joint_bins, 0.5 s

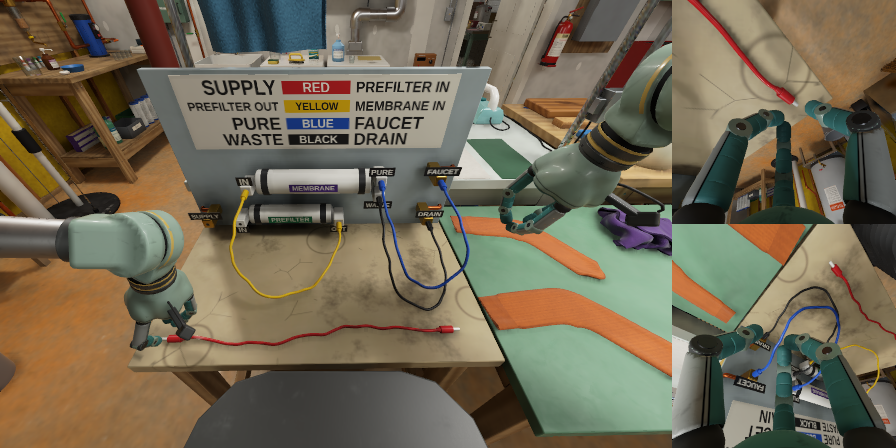R joints 99 66 -70 118 140 -120 -7, 444 -309 238, 27 15 -95, -21 97 9, 19, tips 0 -35 147, 7 4 147, -7 4 147. L joints 109 57 -119 137 117 -108 100, 354 319 60, 4 28 -96, -98 22 3, 19, tips 0 36 146, 7 -4 147, -7 -5 147. Torso joints 284. Base. Head 0 41. Camera 109 -1 527, 75 0 -66, 0 -100 0

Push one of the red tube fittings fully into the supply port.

129 129 128 126 130 126 125 33 128 128 128 128 128 128 128 128 128 121 128 133 127 127 125 131 33 128 128 128 128 128 128 128 128 128 128 128 128 128 128 128
